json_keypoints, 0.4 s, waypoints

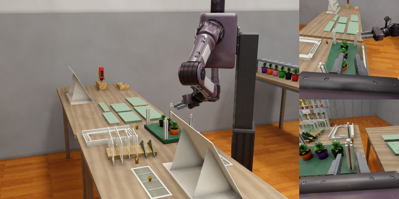R 291 -278 119, 78 56 -26, 59 -81 0, 34. L 197 26 242, 52 -75 -41, -82 -57 0, 26. Base. Camera -29 1832 732, 22 -94 -26, -97 -23 -1
{"right": {"points": [197.4, -346.0, 150.8, 275.3, -256.3, 119.0, 307.1, -300.2, 119.1]}, "left": {"points": [134.6, 116.3, 290.7, 178.3, 13.1, 242.0, 216.2, 39.5, 241.9]}, "base": [0.0, 0.0, 0.000]}

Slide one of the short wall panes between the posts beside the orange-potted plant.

{"right": {"points": [197.3, -346.1, 183.7, 275.3, -256.3, 152.0, 307.1, -300.3, 152.2]}, "left": {"points": [220.3, 156.4, 307.1, 246.1, 70.4, 224.2, 285.3, 94.7, 224.0]}, "base": [-0.1, 0.0, 0.000]}
